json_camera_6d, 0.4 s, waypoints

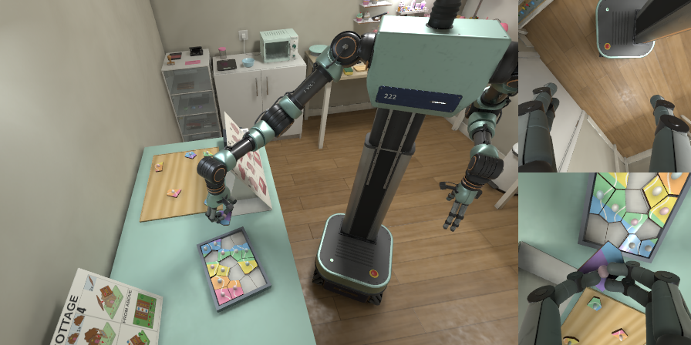R -133 162 1000, 6 72 69, -74 49 -46, 5, tips 0 -13 129, 12 11 131, -12 7 130. L 719 147 1015, 3 71 70, 44 -64 63, 126, tips 0 75 145, 12 -74 147, -12 -74 147. Base. Camera 930, -5 -72 -69
{"right": {"position": [-0.133, 0.162, 1.000], "rotation": [0.670, 0.483, -0.564, -0.740, 0.495, -0.455], "gripper": 0.005, "thumb": [0.000, -0.013, 0.129], "index": [0.012, 0.011, 0.131], "middle": [-0.012, 0.007, 0.130]}, "left": {"position": [0.719, 0.147, 1.015], "rotation": [-0.899, -0.292, 0.327, 0.438, -0.640, 0.631], "gripper": 0.126, "thumb": [0.000, 0.075, 0.145], "index": [0.012, -0.074, 0.147], "middle": [-0.012, -0.074, 0.147]}, "base": [0.000, 0.000, 0.000]}

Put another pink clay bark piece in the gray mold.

{"right": {"position": [-0.097, 0.213, 1.022], "rotation": [0.904, 0.258, -0.342, -0.425, 0.643, -0.638], "gripper": 0.000, "thumb": [0.000, -0.011, 0.128], "index": [0.012, 0.007, 0.129], "middle": [-0.012, 0.007, 0.129]}, "left": {"position": [0.719, 0.147, 1.015], "rotation": [-0.899, -0.293, 0.327, 0.438, -0.640, 0.631], "gripper": 0.126, "thumb": [0.000, 0.075, 0.145], "index": [0.012, -0.074, 0.147], "middle": [-0.012, -0.074, 0.147]}, "base": [0.000, 0.000, 0.000]}
